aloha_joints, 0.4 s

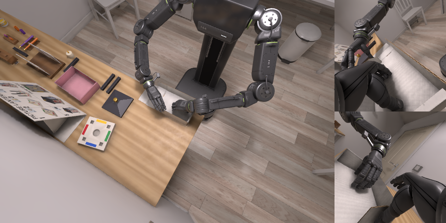R joints 34 41 -49 93 105 -27 -58, 554 -77 855, 30 51 -80, 41 69 60, 81, tips 12 -11 103, 18 89 104, 3 90 106, -11 90 102, -24 87 86. L joints 54 29 -66 87 83 -63 -44, 499 26 813, 1 -1 -100, -2 100 -1, 62, tips 12 -1 104, 18 -76 105, 4 -76 105, -10 -77 102, -23 -78 90. Torso joints 694. Base. Camera 869 167 1734, -32 -20 -93, -51 86 -2
[0.934, 0.505, -1.158, 1.513, 1.454, -1.095, -0.775, 0.77, 0.012, -0.001, 0.104, 0.018, -0.076, 0.105, 0.004, -0.076, 0.105, -0.010, -0.077, 0.102, -0.023, -0.078, 0.090, 0.592, 0.715, -0.849, 1.615, 1.836, -0.479, -1.006, 1.00, 0.012, -0.011, 0.103, 0.018, 0.089, 0.104, 0.003, 0.090, 0.106, -0.011, 0.090, 0.102, -0.024, 0.087, 0.086, 0.694, 0.000, 0.000, 0.000]

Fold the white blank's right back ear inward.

[0.931, 0.498, -1.165, 1.500, 1.450, -1.097, -0.779, 0.77, 0.014, -0.003, 0.105, 0.017, -0.077, 0.105, 0.004, -0.079, 0.107, -0.010, -0.077, 0.102, -0.023, -0.078, 0.090, 0.665, 0.546, -0.838, 1.430, 1.882, -0.606, -1.136, 1.00, 0.013, -0.010, 0.103, 0.018, 0.089, 0.104, 0.003, 0.089, 0.106, -0.010, 0.090, 0.102, -0.024, 0.088, 0.085, 0.694, 0.000, 0.000, 0.000]
